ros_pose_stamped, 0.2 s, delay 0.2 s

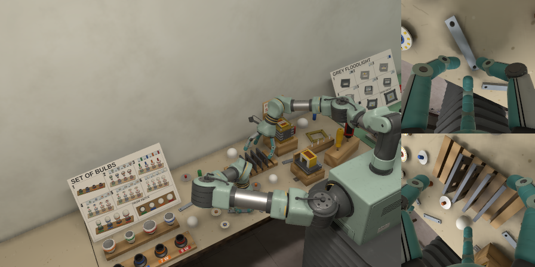R 632 72 111, 0 50 -87, 0 -87 -50, 124, tips 0 -70 147, 60 35 147, -61 35 147. L 413 285 35, 0 0 -100, 90 -43 0, 29, tips 0 22 146, 19 -11 146, -19 -11 146. Base. Camera -520 794 1344, 72 -28 -63, -44 -89 -12
right_pose: {position: {x: 0.6322, y: 0.0722, z: 0.1109}, orientation: {x: -0.966, y: 0.002, z: -0.001, w: 0.258}}
right_gripper: {position: 0.1235}
right_thumb: {thumb_x: 0.0000, thumb_y: -0.0697, thumb_z: 0.1469}
right_index: {index_x: 0.0602, index_y: 0.0349, index_z: 0.1469}
right_middle: {middle_x: -0.0608, middle_y: 0.0348, middle_z: 0.1470}
left_pose: {position: {x: 0.4132, y: 0.2847, z: 0.0348}, orientation: {x: 0.847, y: 0.532, z: -0.002, w: 0.001}}
left_gripper: {position: 0.0290}
left_thumb: {thumb_x: 0.0000, thumb_y: 0.0224, thumb_z: 0.1463}
left_index: {index_x: 0.0195, index_y: -0.0112, index_z: 0.1463}
left_middle: {middle_x: -0.0195, middle_y: -0.0115, middle_z: 0.1461}
base: {forward: 0.0000, left: 0.0000, turn_left: 0.000}

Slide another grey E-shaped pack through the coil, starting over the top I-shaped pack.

right_pose: {position: {x: 0.6322, y: 0.0727, z: 0.1089}, orientation: {x: -0.966, y: 0.002, z: 0.000, w: 0.258}}
right_gripper: {position: 0.1239}
right_thumb: {thumb_x: 0.0000, thumb_y: -0.0696, thumb_z: 0.1468}
right_index: {index_x: 0.0602, index_y: 0.0349, index_z: 0.1467}
right_middle: {middle_x: -0.0606, middle_y: 0.0349, middle_z: 0.1468}
left_gripper: {position: 0.0295}
left_thumb: {thumb_x: 0.0000, thumb_y: 0.0226, thumb_z: 0.1463}
left_index: {index_x: 0.0195, index_y: -0.0117, index_z: 0.1462}
left_middle: {middle_x: -0.0197, middle_y: -0.0117, middle_z: 0.1462}
